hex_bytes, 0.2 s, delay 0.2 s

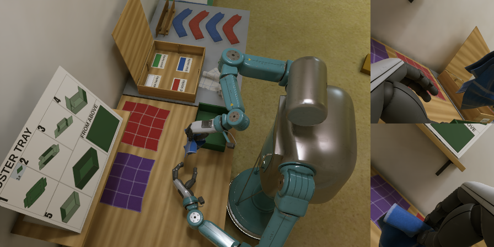R 25 1003 541, -34 94 4, -93 -34 11, 0, tips 16 36 124, 22 51 126, 7 50 126. L 9 1137 464, 35 8 93, 94 0 -35, 46, tips 15 -16 124, 21 -78 125, 4 -77 125. Base. Camera 1256, 0 85 52, 100 0 0

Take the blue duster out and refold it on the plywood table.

800800800800800800FFF8008008008008008008008008008247C38BC78781D808842800800800800800800800800800800800800
